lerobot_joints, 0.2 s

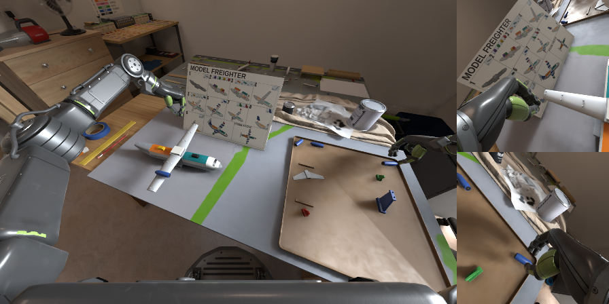R joints 74 78 -83 51 114 -49 -35, 473 -667 64, -1 0 -100, 100 -3 -1, 24, tips 15 27 124, 24 66 126, 6 66 126, -9 40 66, -22 39 59. L joints 85 32 -73 50 103 -70 -45, 647 208 151, 1 0 -100, -52 85 -1, 0, tips 15 -42 124, 24 -50 125, 6 -50 125, -10 -42 60, -21 -40 55. Torso joints 277. Base. Head 0 49. Camera 100 -2 534, 65 0 -76, 0 -100 0
{"right_j1.pos": 74.0, "right_j2.pos": 78.4, "right_j3.pos": -83.2, "right_j4.pos": 51.1, "right_j5.pos": 113.5, "right_j6.pos": -49.1, "right_j7.pos": -35.1, "right_grip.pos": 25, "right_thumb_x.pos": 14.9, "right_thumb_y.pos": 27.4, "right_thumb_z.pos": 124.5, "right_index_x.pos": 23.8, "right_index_y.pos": 65.9, "right_index_z.pos": 125.8, "right_middle_x.pos": 6.5, "right_middle_y.pos": 66.0, "right_middle_z.pos": 125.6, "right_ring_x.pos": -9.5, "right_ring_y.pos": 40.5, "right_ring_z.pos": 65.8, "right_little_x.pos": -21.5, "right_little_y.pos": 38.6, "right_little_z.pos": 59.0, "left_j1.pos": 85.0, "left_j2.pos": 32.1, "left_j3.pos": -72.8, "left_j4.pos": 50.3, "left_j5.pos": 102.8, "left_j6.pos": -70.3, "left_j7.pos": -44.7, "left_grip.pos": 0, "left_thumb_x.pos": 15.3, "left_thumb_y.pos": -41.7, "left_thumb_z.pos": 124.1, "left_index_x.pos": 23.7, "left_index_y.pos": -50.3, "left_index_z.pos": 125.5, "left_middle_x.pos": 6.5, "left_middle_y.pos": -49.9, "left_middle_z.pos": 125.1, "left_ring_x.pos": -10.1, "left_ring_y.pos": -41.8, "left_ring_z.pos": 60.5, "left_little_x.pos": -21.1, "left_little_y.pos": -40.5, "left_little_z.pos": 54.8, "t1.pos": 276.7, "forward.pos": 0.0, "left.pos": 0.0, "turn_left.pos": 0.0, "pan.pos": -0.1, "tilt.pos": 49.3}

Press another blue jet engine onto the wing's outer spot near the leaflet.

{"right_j1.pos": 70.7, "right_j2.pos": 77.6, "right_j3.pos": -83.2, "right_j4.pos": 50.3, "right_j5.pos": 115.9, "right_j6.pos": -46.4, "right_j7.pos": -36.4, "right_grip.pos": 25, "right_thumb_x.pos": 15.0, "right_thumb_y.pos": 26.8, "right_thumb_z.pos": 124.4, "right_index_x.pos": 23.8, "right_index_y.pos": 66.0, "right_index_z.pos": 125.8, "right_middle_x.pos": 6.4, "right_middle_y.pos": 66.1, "right_middle_z.pos": 125.5, "right_ring_x.pos": -9.5, "right_ring_y.pos": 40.7, "right_ring_z.pos": 65.8, "right_little_x.pos": -20.5, "right_little_y.pos": 38.3, "right_little_z.pos": 58.2, "left_j1.pos": 85.0, "left_j2.pos": 32.1, "left_j3.pos": -72.8, "left_j4.pos": 50.3, "left_j5.pos": 102.8, "left_j6.pos": -70.3, "left_j7.pos": -44.7, "left_grip.pos": 0, "left_thumb_x.pos": 15.9, "left_thumb_y.pos": -44.4, "left_thumb_z.pos": 123.5, "left_index_x.pos": 23.7, "left_index_y.pos": -48.8, "left_index_z.pos": 125.4, "left_middle_x.pos": 6.3, "left_middle_y.pos": -48.5, "left_middle_z.pos": 124.5, "left_ring_x.pos": -10.1, "left_ring_y.pos": -41.8, "left_ring_z.pos": 60.5, "left_little_x.pos": -20.7, "left_little_y.pos": -40.5, "left_little_z.pos": 54.9, "t1.pos": 276.7, "forward.pos": 0.1, "left.pos": 0.0, "turn_left.pos": 0.0, "pan.pos": -0.1, "tilt.pos": 49.3}
